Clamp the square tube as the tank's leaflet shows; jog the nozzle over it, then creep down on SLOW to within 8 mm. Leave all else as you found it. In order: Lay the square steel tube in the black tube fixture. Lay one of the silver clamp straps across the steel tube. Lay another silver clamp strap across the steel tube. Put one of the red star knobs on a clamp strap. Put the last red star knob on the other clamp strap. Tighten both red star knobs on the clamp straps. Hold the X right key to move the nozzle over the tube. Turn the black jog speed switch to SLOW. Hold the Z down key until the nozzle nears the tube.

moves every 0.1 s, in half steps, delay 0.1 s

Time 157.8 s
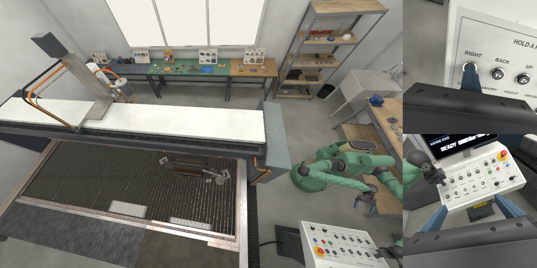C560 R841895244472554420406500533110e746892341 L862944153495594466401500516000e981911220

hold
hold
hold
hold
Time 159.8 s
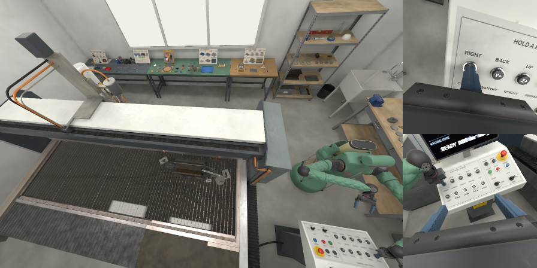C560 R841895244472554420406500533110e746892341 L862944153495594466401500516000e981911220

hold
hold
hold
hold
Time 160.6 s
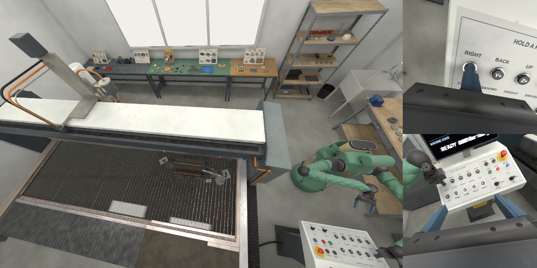C560 R841895244472554420406500533110e746892341 L862944153495594466401500516000e981911220

L503484505e487494503
L504474511
L504478511
L503490505
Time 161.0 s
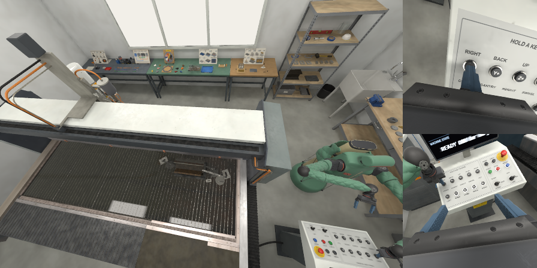C560 R841895244472554420406500533110e746892341 L862941154495594466401500516000e981908221

hold
hold
R480510489501506493460
R458524476503514487460
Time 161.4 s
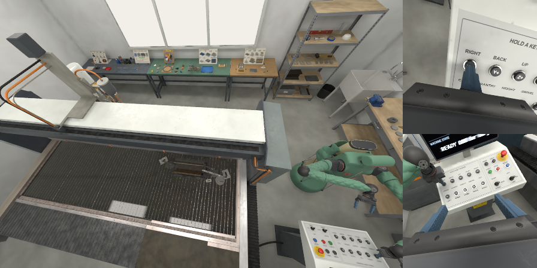C560 R839896243472555421406502535101e746894341 L862941154494594466401500516000e981908221

R444534470505520481460
R441534468505522478460
R444534467505524478471e486532501
R447532470505526475500e490526500
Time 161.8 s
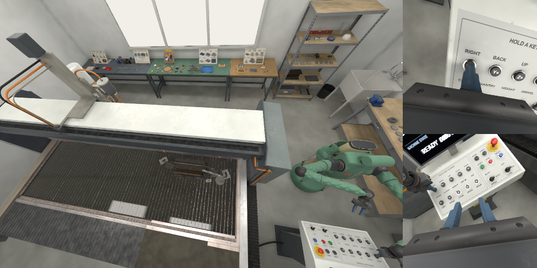C560 R826904236469563428415515550032e743901342 L862941154495594466401500516000e981908221

R453530475505524475500
R452528474505524475500
R453528475506524477500
R456528475506524477500
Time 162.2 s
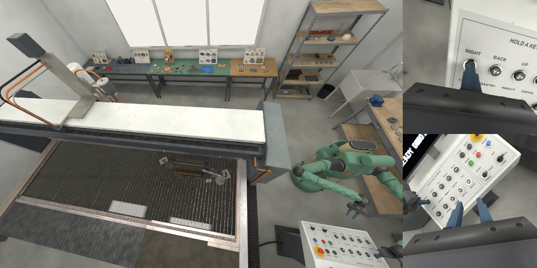C560 R815911229469571437429527565032e741906343 L862941154495594466401500516000e981908221

R458526476505526478500
R458526476505526478500 L502496504
R459526477505524475500 L492492516
R458526476505524475500e497516495 L478486534
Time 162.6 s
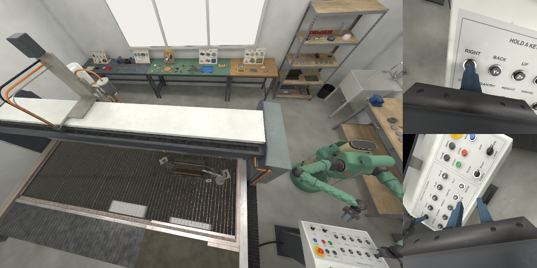C560 R805918223472579446449535578032e739910342 L861941155494594466401500516000e981907221

R456524477505524475500e498514493 L468482546
R459524477505524475500e498516490 L464480553
R459528474506524477500e499518486 L461484554
R457528473505524478500e499518486 L461490551
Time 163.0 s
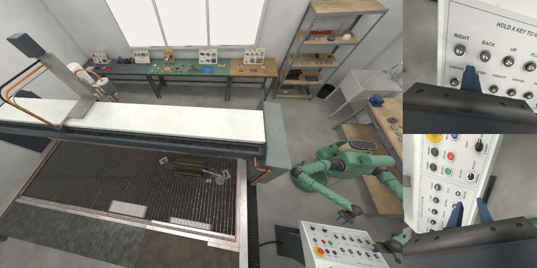C560 R795924218478586455471539588032e739913342 L853938166495594466401500516000e976904222

R456528472505526475500e499514489 L458500551
R454530471505526475500 L455510549
R457534470505524478500 L457522543
R458546466505524478500 L457530540
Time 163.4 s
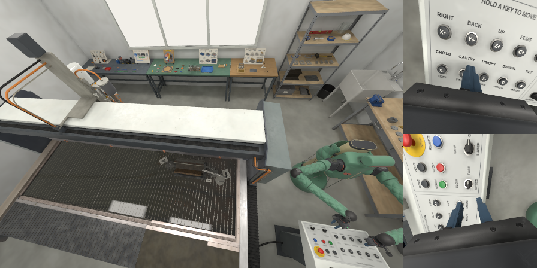C560 R785932211486591462496538592032e738916340 L843940176495594466401500516000e969905223

R467556468505522478500 L461534532
R480562471504520480500 L462534531e452520502
R491558477502512488500 L467530528499498502500
R498546483499504494500 L477520522
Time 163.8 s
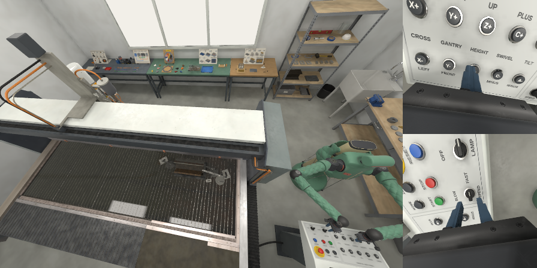C560 R779946204494594466514534593032e738921338 L834948182495594466401500515000e962907223

R504524493 L489510514500500500500
R503502500
hold
hold
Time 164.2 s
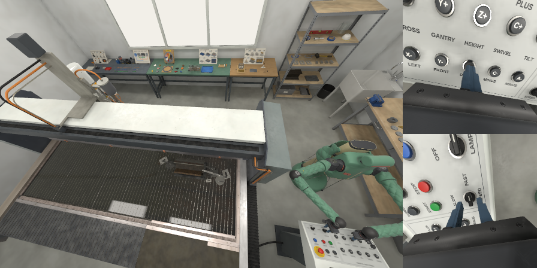C560 R779949203495594466515534593032e738922337 L832950183495594466401500515000e960908223

L503498503
hold
R503496500
R503496500
hold
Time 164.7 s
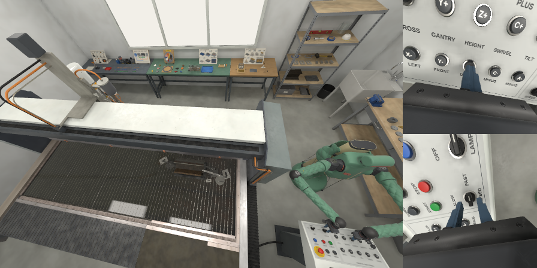C560 R779949202495594466515534593032e738922337 L832950183495594466401500515000e960908223

hold
R503512497
R501528493502502501500e504504483
R500528490e504502483
R502520491499500502500
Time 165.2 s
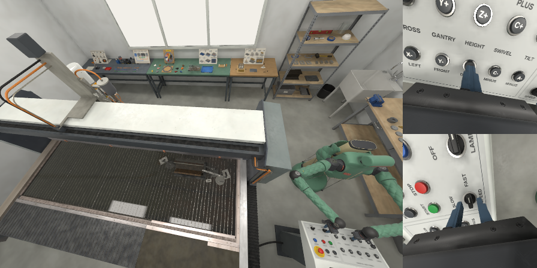C560 R778954201494594467515534593032e738922336 L832950183495594466401500515000e960908223

R501510498
hold
hold
R504496501500500500477
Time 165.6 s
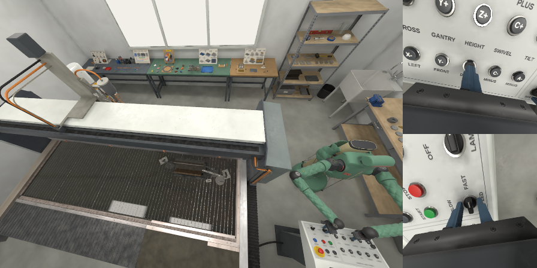C560 R778956200494594466515534593032e738923336 L832950183495594466401500515000e960908223

hold
hold
hold
R502496501500494503500
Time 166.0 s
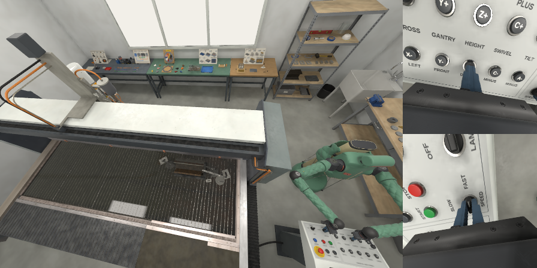C560 R778956200494594466515534593011e738923336 L832950183495594466401500515000e960908223

R502496501503460515497
R502496501506422528500
R502496501506406533500e503500490
R502496501508402535500
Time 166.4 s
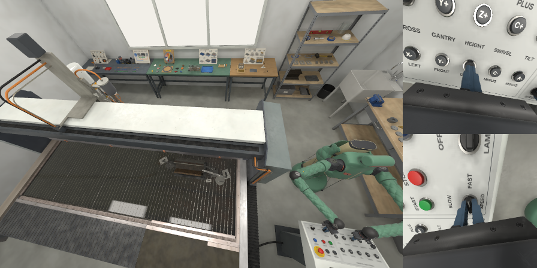C560 R778956200494594466474531591011e738923336 L832950183495594466401500515000e960908223

R502496501507402536500
R502496501508404535500e503500490
R502496501508406535500
R502496501506410533500
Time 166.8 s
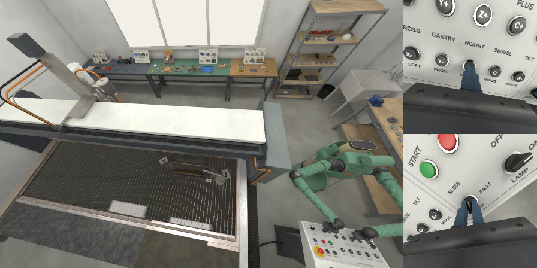C560 R778956200494594466413512548011e738923336 L832950183495594466401500515000e960908223

R502496501505446519500
R502496501502482507521
hold
hold
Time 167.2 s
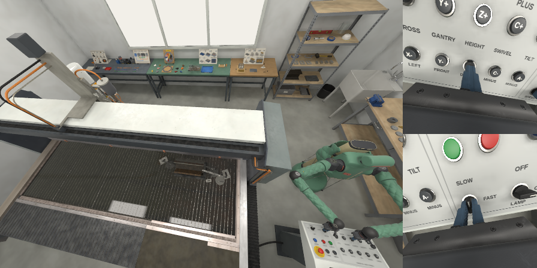C560 R778956200494594466401500516013e738924336 L832950183495594466401500515000e960908223

hold
hold
hold
hold
R504468514500500500540 L503502500
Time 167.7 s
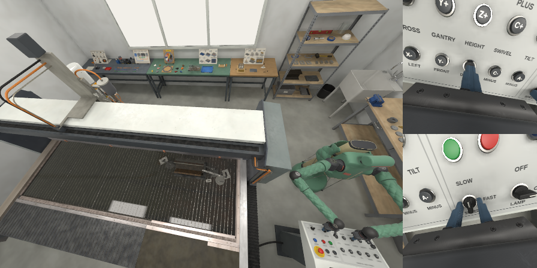C560 R778956200494594466401500516032e738923336 L832950183495594466401500515000e960908223

R507438523499500502540e502484504 L501508498
R516414531494500501540e501478511 L503508500500502500500
R526408534490500502540e500482513 L503504500
R541406536482500503540e499486517 L503504500
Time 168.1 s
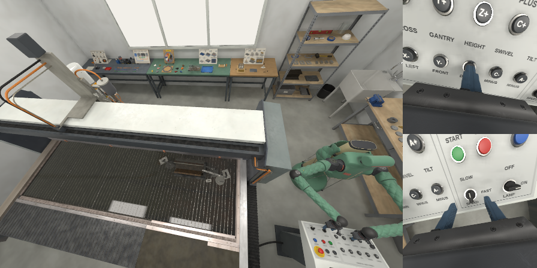C560 R781940206493592463401500516083e738919340 L832952183495594466401500516000e960909223

R555412534476500504527 L501504498
R563412533471500504500
R568418530469498506500 L503500500
R570416531467498506500
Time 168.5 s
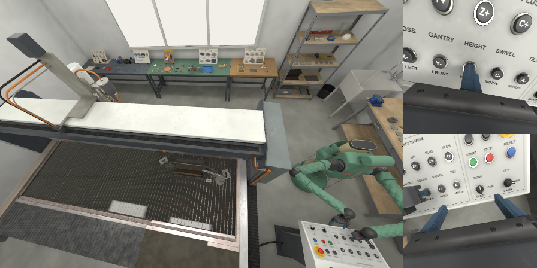C560 R794922213490582444401499516110e737917345 L832953182495594466401500516000e960910223

R570416531465500505500e500490513
R569414533466500503500e501486511
R569418533471498504500e503482505 L502498501
R564422532472498506500
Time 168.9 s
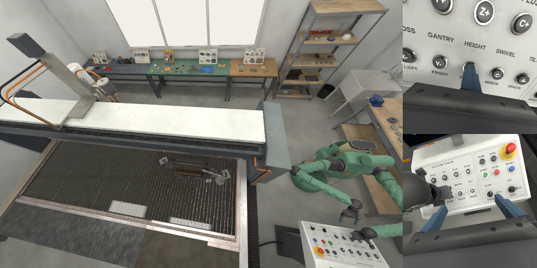C560 R808904220488566425401500516110e737913348 L832953182495594466401500516000e960910223

R558428530476500504500
R548442524483500502500
R537456518490498502500
R521476512
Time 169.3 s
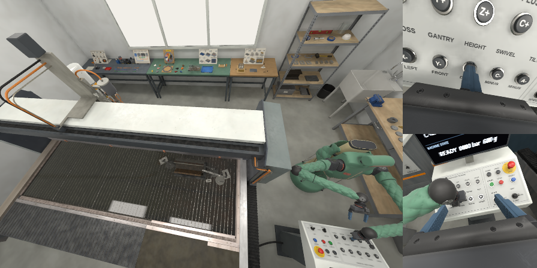C560 R819892225487555417401500516110e739908347 L832953182495594466401500516000e960910223

R508490506497500500500
hold
R502498501500500500500
hold
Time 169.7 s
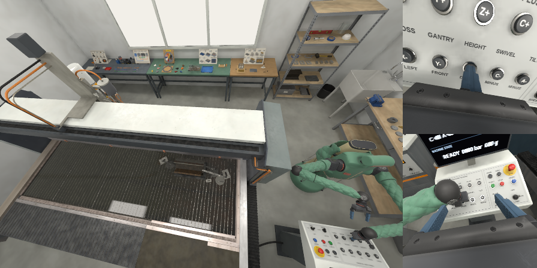C560 R819891226487554417401500516110e739908347 L832953182495594466401500516000e960910223

hold
hold
hold
hold
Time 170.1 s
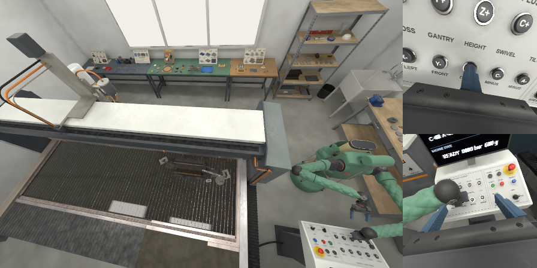C560 R819891226487554417401500516110e739908347 L832953182495594466401500516000e960910223

hold
hold
hold
hold
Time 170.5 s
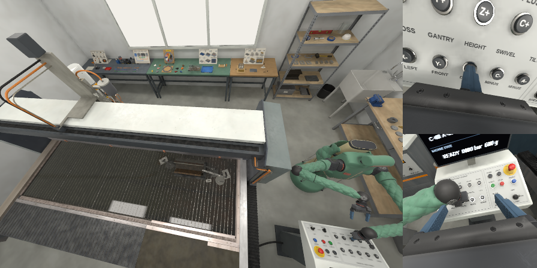C560 R819891226487554417401500516110e739908347 L832953182495594466401500516000e960910223

hold
hold
hold
hold
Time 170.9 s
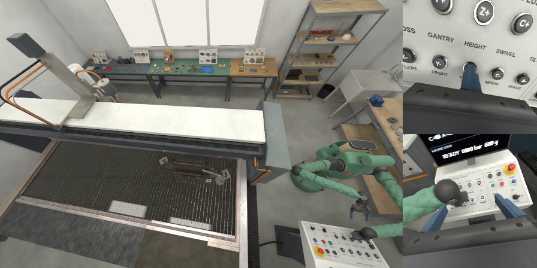C560 R819891226487554417401500516110e739908347 L832953182495594466401500516000e960910223

hold
hold
hold
hold
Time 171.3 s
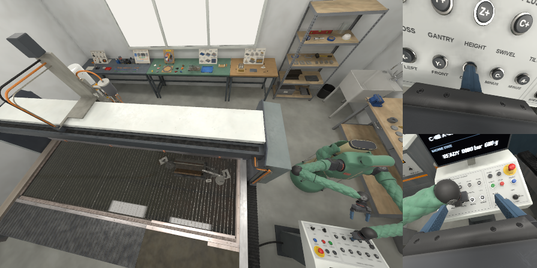C560 R819891226487554417401500516110e739908347 L832953182495594466401500516000e960910223

hold
hold
hold
hold
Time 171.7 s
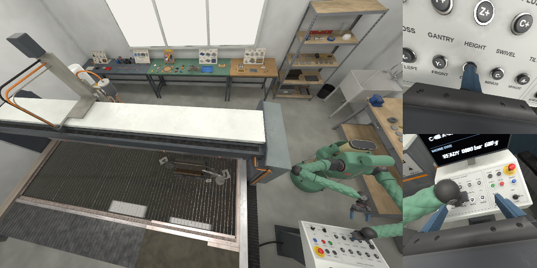C560 R819891226487554417401500516110e739908347 L832953182495594466401500516000e960910223

hold
hold
hold
hold
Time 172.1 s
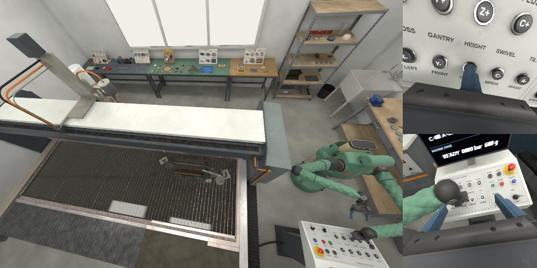C560 R819891226487554417401500516110e739908347 L832953182495594466401500516000e960910223

hold
hold
hold
hold
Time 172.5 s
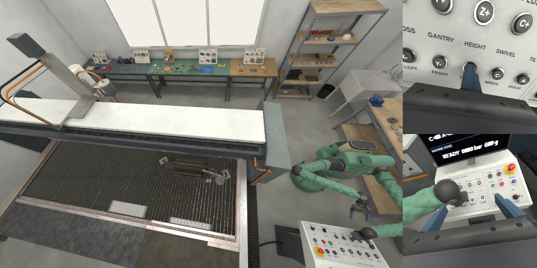C560 R819891226487554417401500516110e739908347 L832953182495594466401500516000e960910223

hold
hold
hold
hold
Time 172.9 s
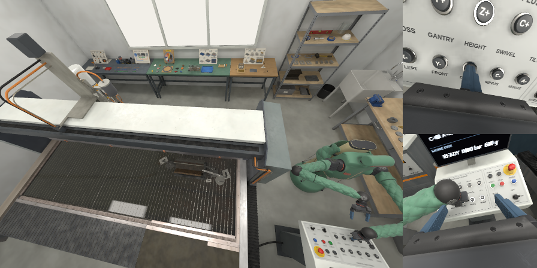C560 R819891226487554417401500516110e739908347 L832953182495594466401500516000e960910223

hold
hold
hold
hold
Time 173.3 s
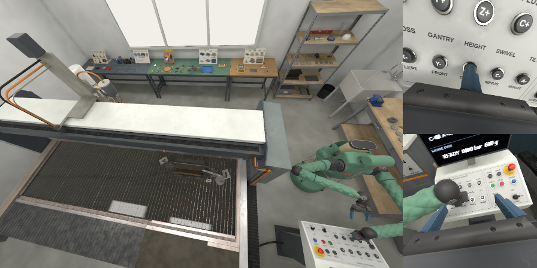C560 R819891226487554417401500516110e739908347 L832953182495594466401500516000e960910223

hold
hold
hold
hold
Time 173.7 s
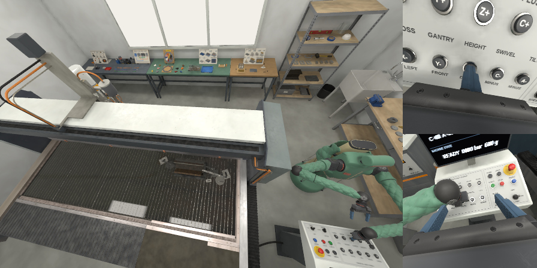C560 R819891226487554417401500516110e739908347 L832953182495594466401500516000e960910223

hold
hold
hold
hold
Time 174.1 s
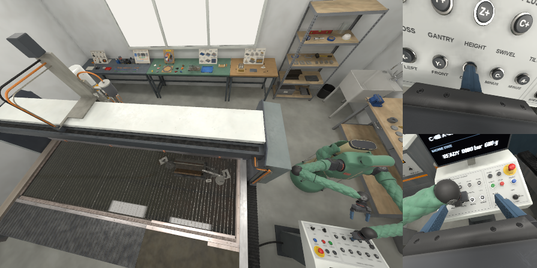C560 R819891226487554417401500516110e739908347 L832953182495594466401500516000e960910223

hold
hold
hold
hold
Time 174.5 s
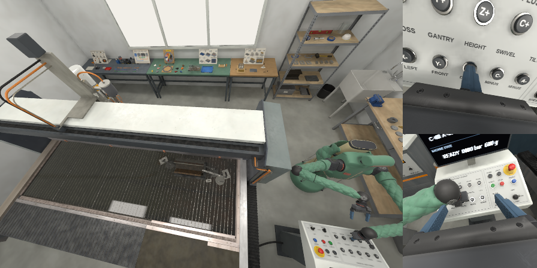C560 R819891226487554417401500516110e739908347 L832953182495594466401500516000e960910223

hold
hold
hold
hold
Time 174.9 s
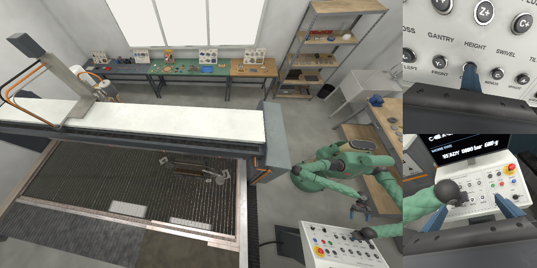C560 R819891226487554417401500516110e739908347 L832953182495594466401500516000e960910223

hold
hold
hold
hold
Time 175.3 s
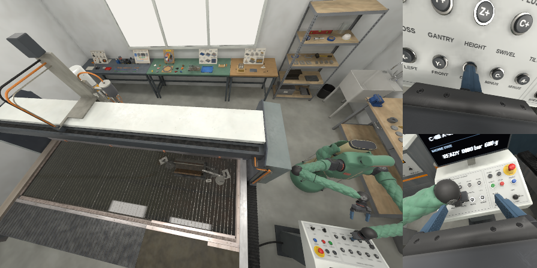C560 R819891226487554417401500516110e739908347 L832953182495594466401500516000e960910223

hold
hold
hold
hold
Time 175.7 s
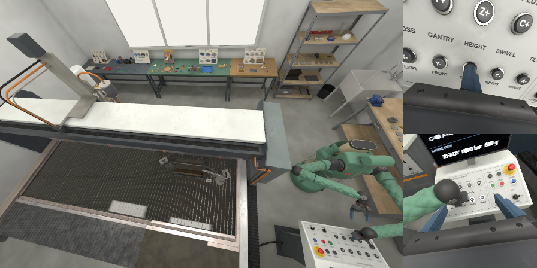C560 R819891226487554417401500516110e739908347 L832953182495594466401500516000e960910223

hold
hold
hold
hold
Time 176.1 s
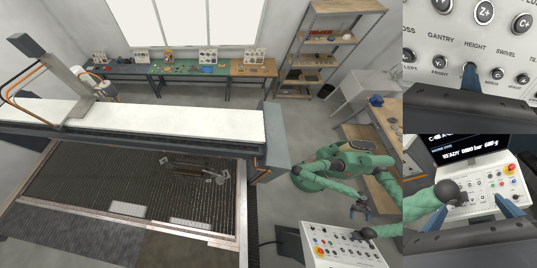C560 R819891226487554417401500516110e739908347 L832953182495594466401500516000e960910223

hold
hold
hold
hold
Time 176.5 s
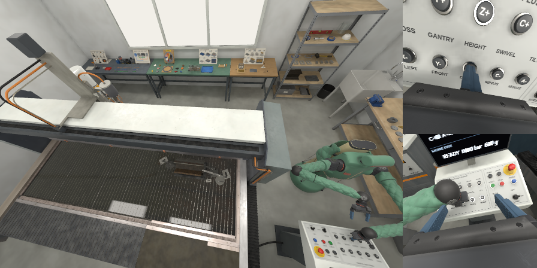C560 R819891226487554417401500516110e739908347 L832953182495594466401500516000e960910223

hold
hold
hold
hold
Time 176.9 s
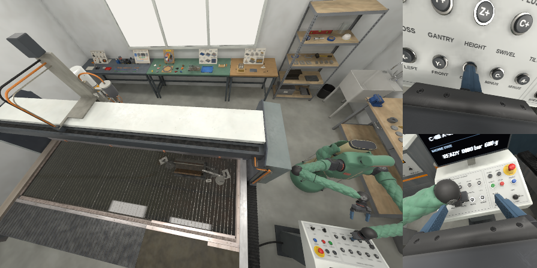C560 R819891226487554417401500516110e739908347 L832953182495594466401500516000e960910223

hold
hold
hold
hold
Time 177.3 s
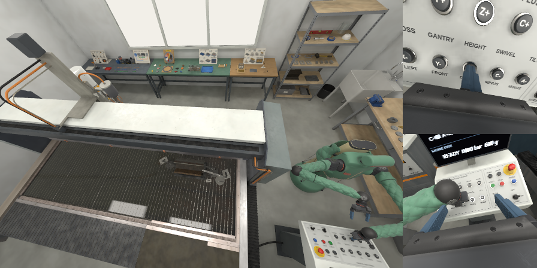C560 R819891226487554417401500516110e739908347 L832953182495594466401500516000e960910223

hold
hold
hold
hold
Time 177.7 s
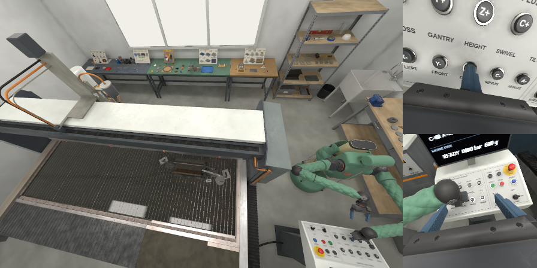C560 R819891226487554417401500516110e739908347 L832953182495594466401500516000e960910223

hold
hold
hold
hold
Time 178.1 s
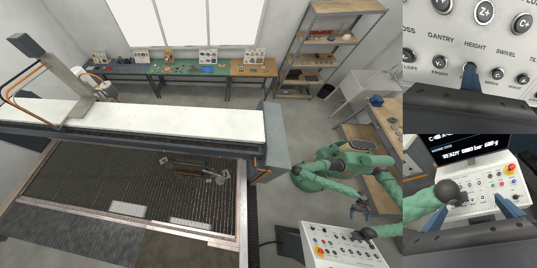C560 R819891226487554417401500516110e739908347 L832953182495594466401500516000e960910223

hold
hold
hold
hold
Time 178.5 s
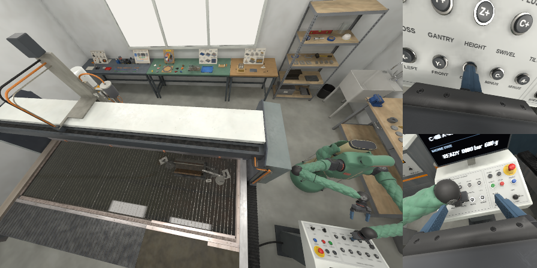C560 R819891226487554417401500516110e739908347 L832953182495594466401500516000e960910223

hold
hold
hold
hold
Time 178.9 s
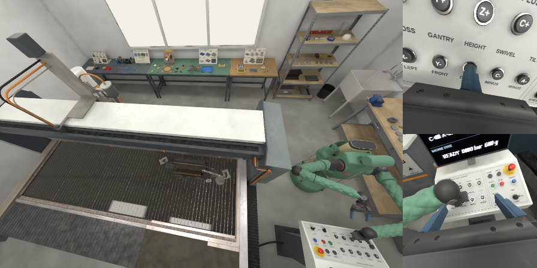C560 R819891226487554417401500516110e739908347 L832953182495594466401500516000e960910223

hold
hold
hold
hold
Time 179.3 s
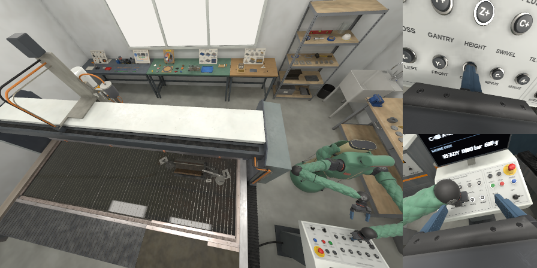C560 R819891226487554417401500516110e739908347 L832953182495594466401500516000e960910223

hold
hold
hold
hold
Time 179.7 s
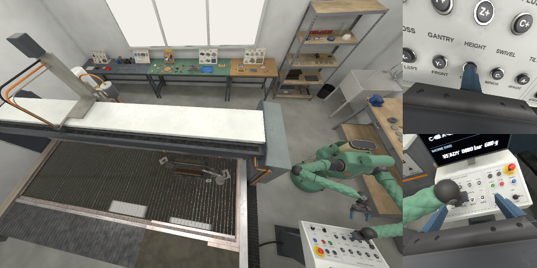C560 R819891226487554417401500516110e739908347 L832953182495594466401500516000e960910223

hold
hold
hold
hold
